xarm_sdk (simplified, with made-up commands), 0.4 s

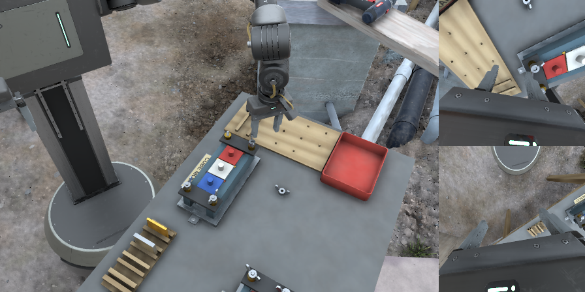R 361 -136 1138, 0 0 -100, 0 100 0, 110. L 510 462 955, 1 0 -100, -22 -98 0, 56. Base. Camera 1036 -24 1716, -54 34 -76, 53 85 1
right.set_servo_cartesian([361.1, -135.9, 1138.0, 179.9, 0.0, 180.0])
right.set_gripper_position(850)
left.set_servo_cartesian([509.6, 461.9, 954.6, 179.9, -0.4, -12.5])
left.set_gripper_position(429)
base.move(0.0, 0.0, 0.0)

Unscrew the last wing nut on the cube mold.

right.set_servo_cartesian([361.3, -137.3, 1137.8, 179.9, 0.0, 180.0])
left.set_servo_cartesian([528.8, 428.6, 956.4, 180.0, -0.3, -12.7])
left.set_gripper_position(431)
base.move(0.0, 0.2, 0.0)
